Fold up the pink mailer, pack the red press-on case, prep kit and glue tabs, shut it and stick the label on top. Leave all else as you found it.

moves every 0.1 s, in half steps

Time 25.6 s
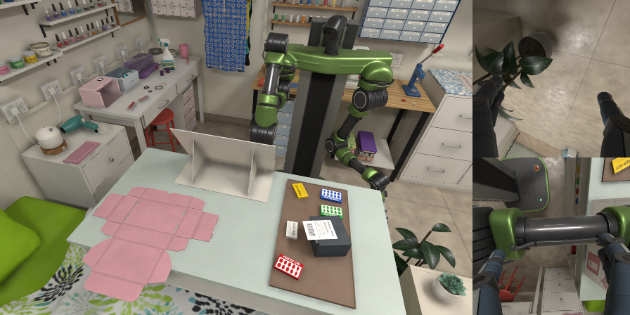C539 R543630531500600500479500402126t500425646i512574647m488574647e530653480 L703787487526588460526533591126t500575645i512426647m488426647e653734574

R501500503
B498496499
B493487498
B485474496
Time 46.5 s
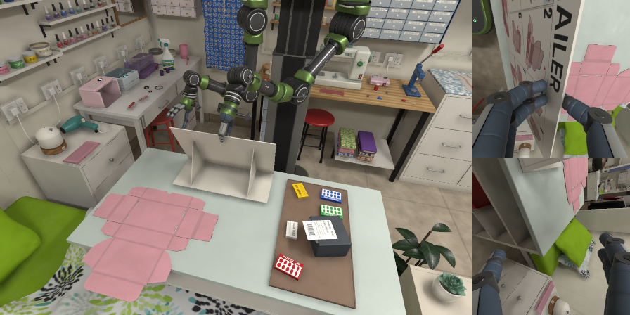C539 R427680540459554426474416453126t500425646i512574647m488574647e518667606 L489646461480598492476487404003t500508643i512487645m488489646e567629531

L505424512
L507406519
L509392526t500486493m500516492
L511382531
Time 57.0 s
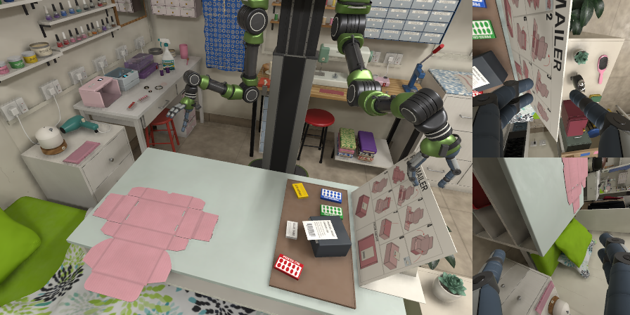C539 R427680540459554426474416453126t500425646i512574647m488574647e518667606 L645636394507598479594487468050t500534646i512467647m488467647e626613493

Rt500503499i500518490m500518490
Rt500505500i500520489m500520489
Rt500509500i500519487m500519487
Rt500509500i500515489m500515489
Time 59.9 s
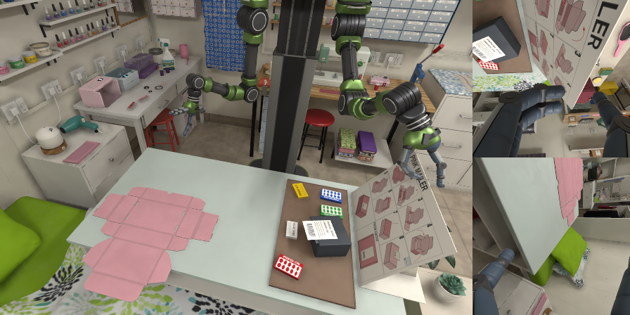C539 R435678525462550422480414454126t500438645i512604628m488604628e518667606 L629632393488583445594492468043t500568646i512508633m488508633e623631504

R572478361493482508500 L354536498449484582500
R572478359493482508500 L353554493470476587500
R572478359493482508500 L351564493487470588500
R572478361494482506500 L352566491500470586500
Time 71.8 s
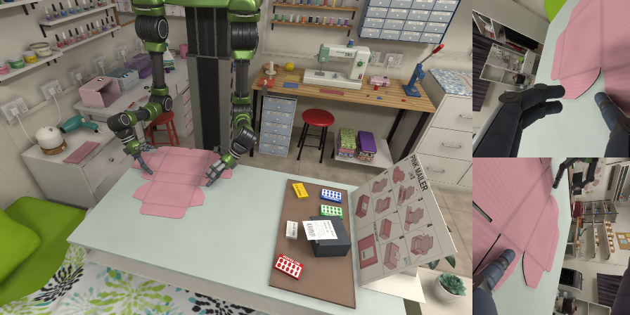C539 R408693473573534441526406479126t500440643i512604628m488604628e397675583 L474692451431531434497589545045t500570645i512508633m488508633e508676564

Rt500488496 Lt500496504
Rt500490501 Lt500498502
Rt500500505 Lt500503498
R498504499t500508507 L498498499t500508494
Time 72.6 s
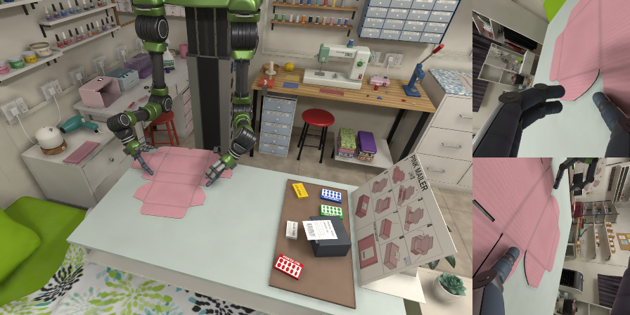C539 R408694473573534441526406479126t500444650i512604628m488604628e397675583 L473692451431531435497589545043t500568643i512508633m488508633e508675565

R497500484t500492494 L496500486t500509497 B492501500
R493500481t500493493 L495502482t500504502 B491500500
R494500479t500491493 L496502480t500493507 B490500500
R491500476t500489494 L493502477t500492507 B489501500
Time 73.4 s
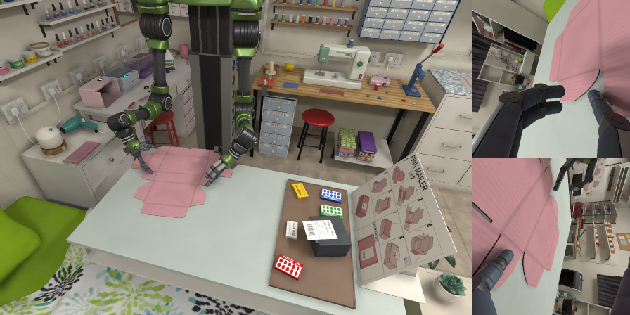C539 R408693474573534441527406479126t500439645i512604628m488604628e397674584 L473693452431531435498589545038t500563649i512508633m488508633e511675565

R491504463t500508506 L489500463 B484501500
R491500462t500502504 L491498463t500504497 B484501500
R491496462t500495500 L491498463t500506496 B484501500
R489496461t500493497 L491500463t500507495 B483501500
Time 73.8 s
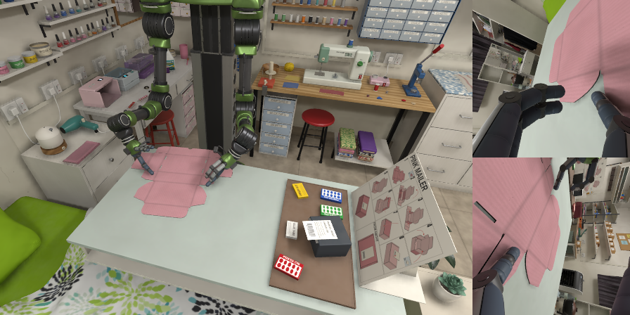C539 R408694474573534441526406479126t500445650i512604628m488604628e397672584 L473693452431531435497589545042t500567646i512508633m488508633e512673565

R487498460t500491494 L489500461t500508495 B483501500
R487500460t500492494 L489500461t500508496 B483501500
R487500460t500493493 L489500461t500508499 B483501500
R487500460t500491493 L489502461t500505502 B483501500
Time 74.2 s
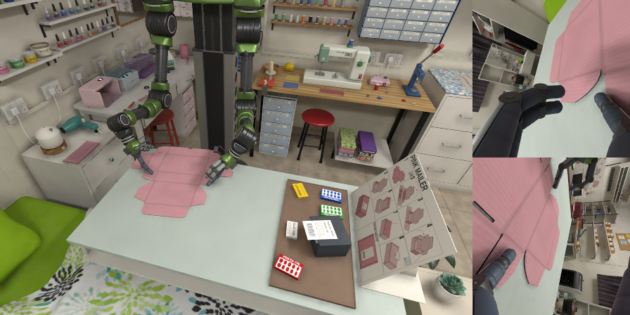C539 R408693473574534441526406479126t500441644i512604628m488604628e397670584 L473692452431531435497589545045t500570643i512508633m488508633e514671566

R489502463t500488495 L489502463t500498504 B483501500
R489502463t500486498 L489504463t500498504 B483501500
R489502463t500497503 L487504462t500499502 B484501500
R490504465t500506506 L489502463t500501500 B485501500
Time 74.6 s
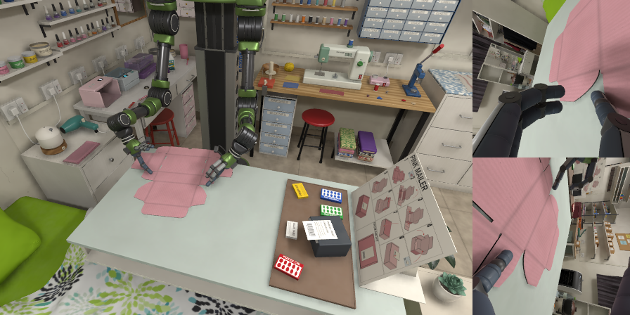C539 R408693474573534441527406479126t500438643i512604628m488604628e396667585 L474692452431531435498589546041t500566649i512508633m488508633e515669566

R492506466t500508506 L489500463t500504496 B486500500
R493504468t500508506 L489500467t500508494 B487500500
R493498470t500501504 L491500470t500508494 B488501500
R491496474t500495499 L493500475498500499500t500507493 B489501500
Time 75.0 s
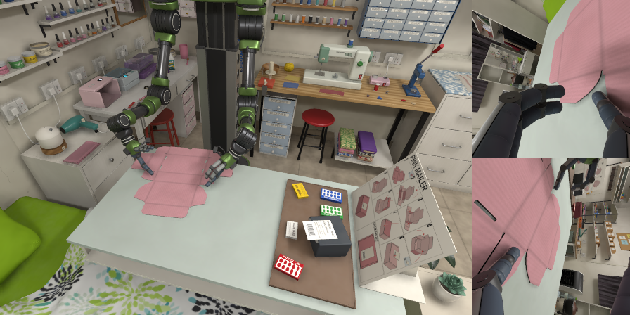C539 R408694473574534441526406479126t500446650i512604628m488604628e396664585 L473692451431531435498589545043t500568645i512508633m488508633e516667566

R493496477t500491495 L495500477t500508494 B490501500
R494498479t500492494 L495500482t500508496 B491500500
R493500483t500492493 L495500484t500507500 B492500500
R494502486t500492493 L496502486t500496505 B493500500
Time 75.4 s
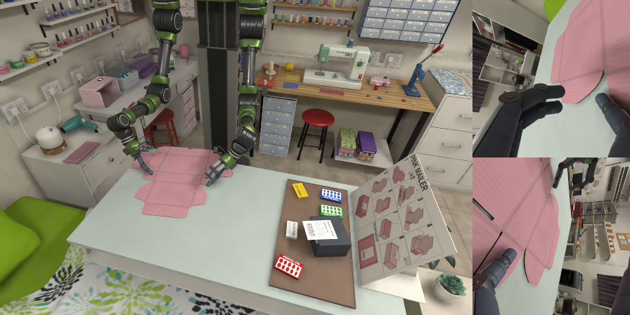C539 R408693473573534441526406479126t500441645i512604628m488604628e396662585 L473692451431531435498589545045t500570642i512508633m488508633e516665566

R495502490t500490494 L497504491t500492507 B495501500
R497500491t500487496 L496502492t500492506 B496501500
Rt500490501 L498500493t500494505
Rt500501505 Lt500502500
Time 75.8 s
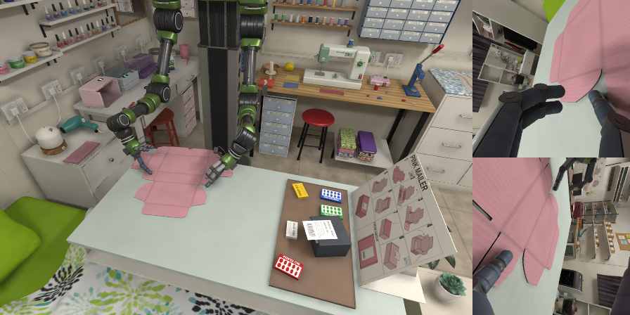C539 R408693473573534441526406479126t500437642i512604628m488604628e396660585 L473693451431531435498589545038t500563649i512508633m488508633e517664566

Rt500508507 Lt500505497
Rt500508506 Lt500506496
Rt500504504
Rt500497501 Lt500506496
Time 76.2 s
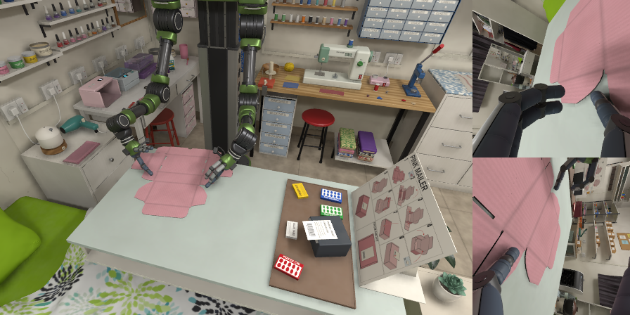C539 R408694472573534441527406478126t500445649i512604628m488604628e396660585 L473693450431531435498589545041t500566647i512508633m488508633e517664565

Rt500494497 Lt500508495
Rt500492495 Lt500509494
Rt500492494 Lt500510495
Rt500493493
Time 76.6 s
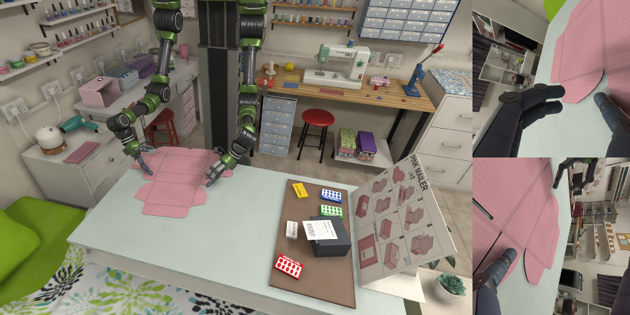C539 R408693472573534441526406479126t500441646i512604628m488604628e396660585 L473692450431531435498589545044t500569643i512508633m488508633e517664565

Rt500492493 Lt500508499
R499502502t500490494 Lt500503502
Rt500488498 Lt500497505
R499500502t500495503 L500500500t500496505
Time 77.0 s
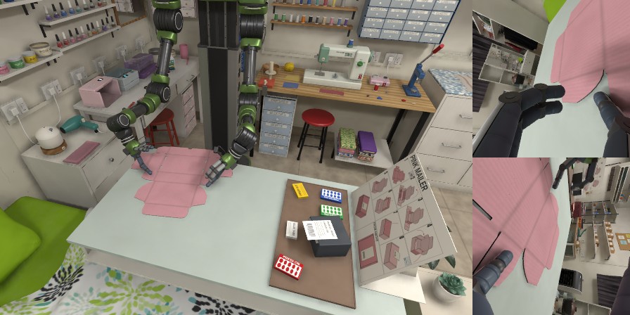C539 R408693472573534441526406479126t500438641i512604628m488604628e396660584 L474692451431531435498589545044t500569646i512508633m488508633e517664565

R499502502t500507507 Lt500497503
Rt500508506e501488498 Lt500499500e499488497
Rt500508506e501476498 Lt500501498e500478500
Rt500501503e499464497 L501498504t500502497e500466500
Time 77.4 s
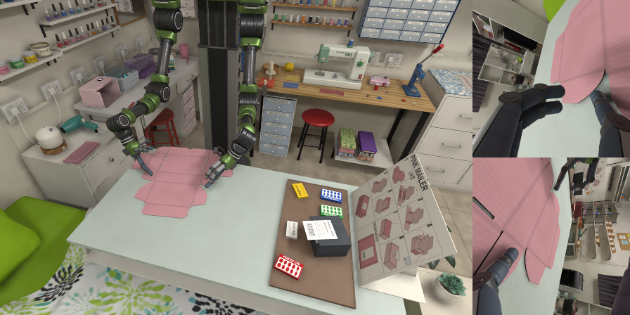C539 R408694472573534441527406479126t500444648i512604628m488604628e396659585 L473692450431531435498589545041t500566648i512508633m488508633e517662565

Rt500495499e499458497 Le500458500
Rt500494496e499454496 L501498504e499456497
Rt500495496e497458495 Lt500501499e500458494
Rt500494496e498464493 L500498500e500466494
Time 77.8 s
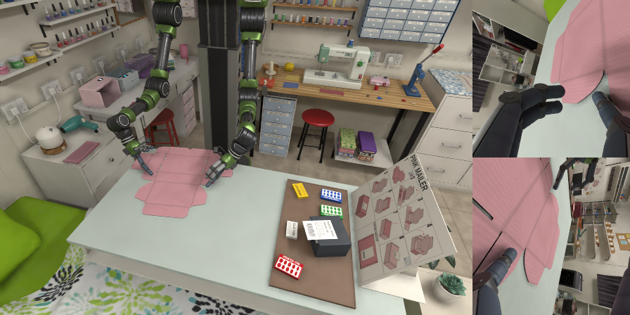C539 R408693472573534441526406479126t500441647i512604628m488604628e396652584 L473692450431531435498589545043t500568646i512508633m488508633e517655565

R500498500t500492495 Le499478496
R499498502t500489494
Rt500488495
Rt500488497
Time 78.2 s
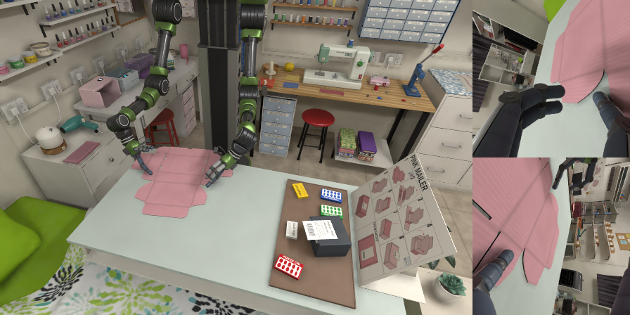C539 R408693472573534441526406479126t500438643i512604628m488604628e396650584 L473692450431531435498589545043t500568646i512508633m488508633e517653565

Rt500490500
Rt500497503
Rt500502504
R501504504t500501504 L499498504
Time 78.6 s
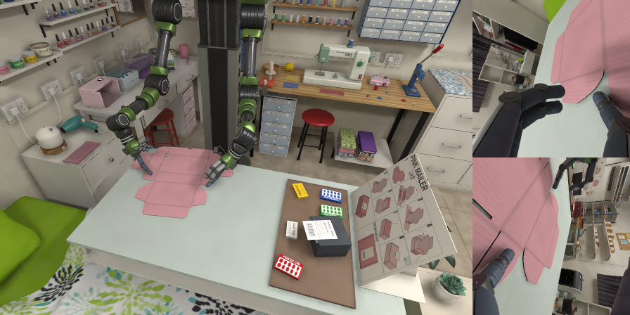C539 R408693472573534441527406479126t500439646i512604628m488604628e396650584 L473692450431531435498589545043t500568646i512508633m488508633e517653565

R496504518t500499502 L495500517
R491502535t500495500 L487500534
R486504550t500491496 L483500547
R485502554500502500500t500492494 L480498548t500501500
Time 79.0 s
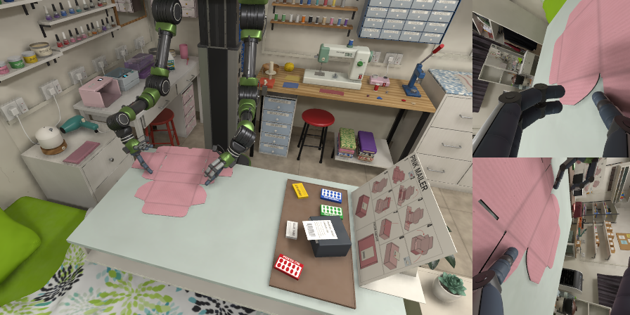C539 R406693476573534441527406479126t500442649i512604628m488604628e396652588 L472692454431531435498589545042t500567646i512508633m488508633e516655570

R489504541t500492494 L487498536t500502500
R493504523t500493493 L493500517502502501500t500503500
Rt500490494 Lt500504499
Rt500487495 L500502500
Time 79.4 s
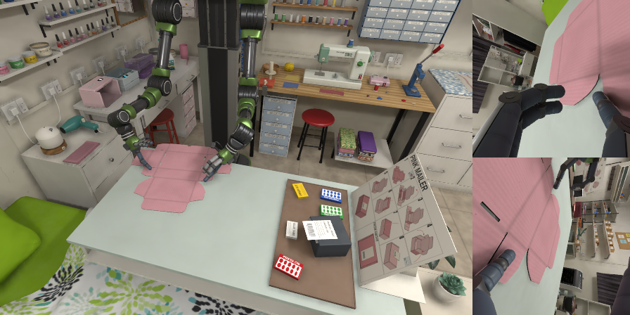C539 R405694481573534440526406479126t500441643i512604628m488604628e397654592 L470692459430531435498589545043t500569646i512508633m488508633e516657573

Rt500484498 Lt500503498
R499502504500500500500t500493502 Lt500503497
R492504506t500501505 L492500504t500504497
R478506510t500504505 L479500508t500504497
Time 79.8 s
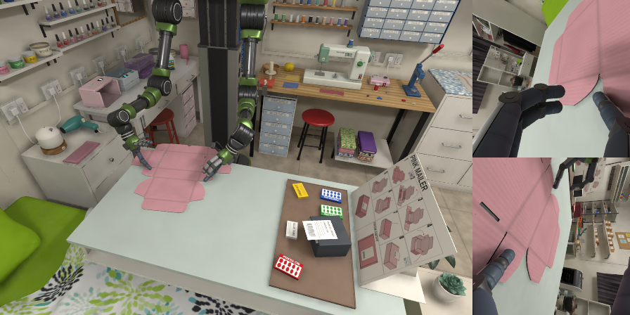C539 R404693481573534440526406479126t500441645i512604628m488604628e397654593 L470692459430531436498589546043t500568645i512508633m488508633e516657573

R474504509t500501504 L472500510t500505498
Rt500494501 Lt500505500
R490498505t500486497 Lt500504501
Rt500482493 Lt500501503
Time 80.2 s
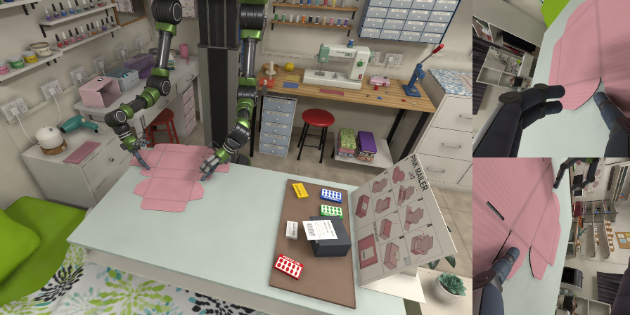C539 R401694482573534440526406479126t500444649i512604628m488604628e396654593 L466692460430532436498589546044t500569645i512508633m488508633e515657573

Rt500488494 Lt500502502
Rt500492493 Lt500501501
Rt500492493 Lt500501499
Rt500489493 Lt500504496
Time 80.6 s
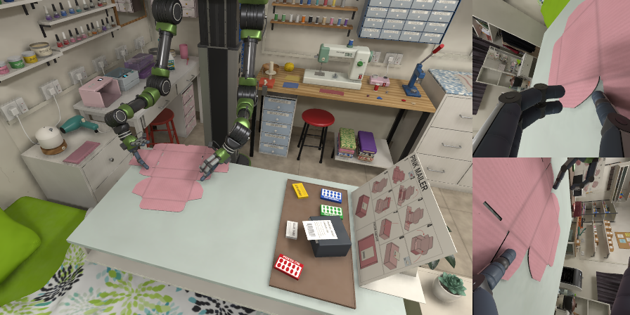C539 R401694482573533440526406479126t500441644i512604628m488604628e395654593 L466692460430532436498589546043t500568648i512508633m488508633e515657574

Rt500485496 Lt500508494
Rt500487499 Lt500507494
Rt500497503 Lt500507493
R494504505t500504505 L494502505t500505495
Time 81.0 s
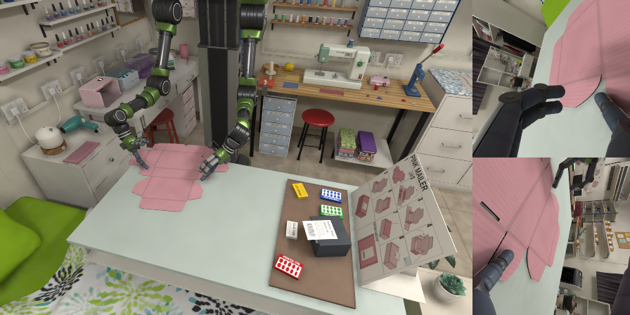C539 R401693482573534440526406479126t500439644i512604628m488604628e395654593 L466692460430531436498589546045t500570643i512508633m488508633e515657573

R485504508t500507506 L483502507t500503499
R481502507t500505505 L479500508t500500504
Rt500496502 Lt500493507
Rt500489498 Lt500492506
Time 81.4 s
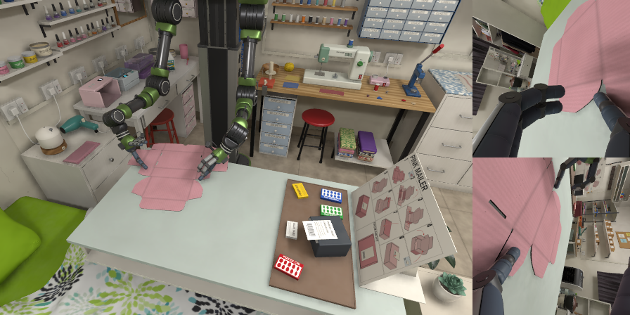C539 R398694483573534440526406479126t500446650i512604628m488604628e394654593 L463692460430532436498589546043t500568645i512508633m488508633e514657574

Rt500485494 Lt500492506
Rt500492494 Lt500500501
Rt500492494 Lt500505498
Rt500493493 Lt500506496
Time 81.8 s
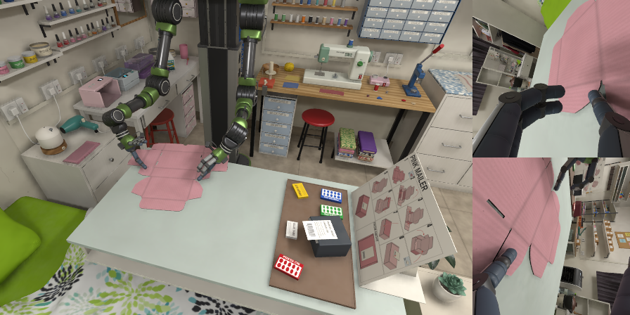C539 R398694483573533440526406479126t500442646i512604628m488604628e394654593 L463692460430532436498589546039t500564649i512508633m488508633e514657574

Rt500489493
Rt500485495
Rt500486499 L500498500
Rt500496503
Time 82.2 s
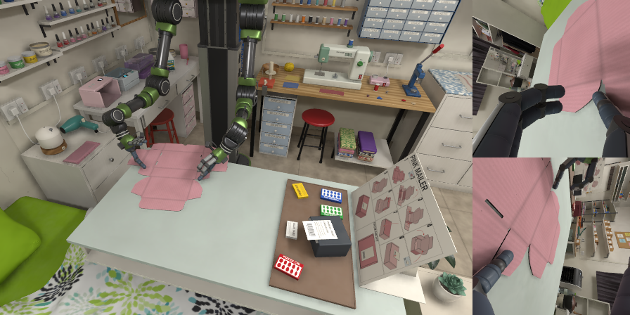C539 R398693483573533440526406479126t500438642i512604628m488604628e394654593 L463692460430531436498589546043t500568646i512508633m488508633e514657574

Rt500504506
Rt500507506
Rt500505505
Rt500497502
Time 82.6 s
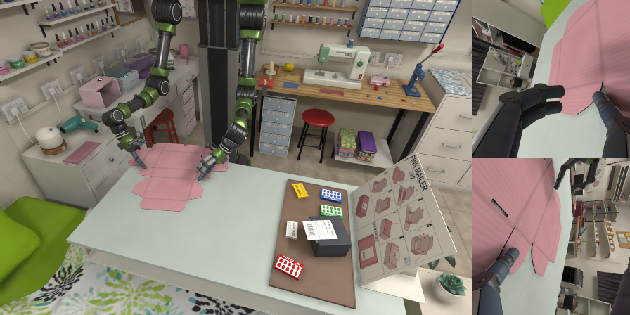C539 R398694483573534440526406478126t500445649i512604628m488604628e394654593 L463692460430532436498589546043t500568646i512508633m488508633e514657574

R502496501t500489498 Lt500501499
R502486492500496500500t500485494
R504478480500492500500t500492494
R505478459500486500500t500492494
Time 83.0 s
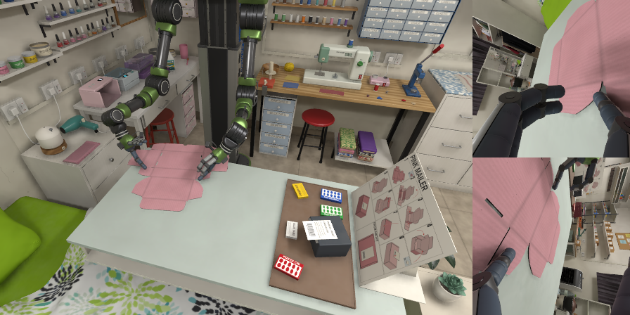C539 R398692482574534442527406479126t500437646i512604628m488604628e394653591 L463692460430531436498589546044t500569645i512508633m488508633e514657574

R506482441500478500500t500495494
R509486427500474500500t500500499 Lt500500501
R509488427500474500500t500503502
R508490450500482500500
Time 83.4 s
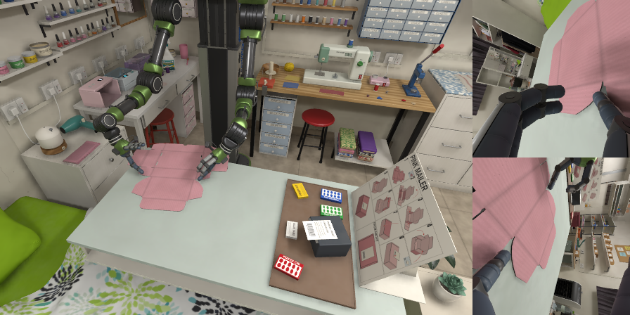C539 R400690470581533453529406483126t500435643i512604628m488604628e389641574 L463692460430532436498589546043t500568646i512508633m488508633e514657574

Rt500503502
R503498499499498502500
Rt500501501 Lt500502499
R501498504 Lt500503498
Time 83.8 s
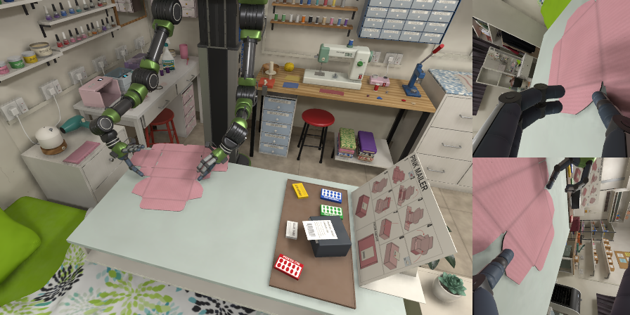C539 R400689467583534456530406484126t500438645i512604628m488604628e388636569 L463692460430532436498589546043t500568646i512508633m488508633e514657574

Lt500502498
Lt500502498
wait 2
R503496503 Lt500501501
hold
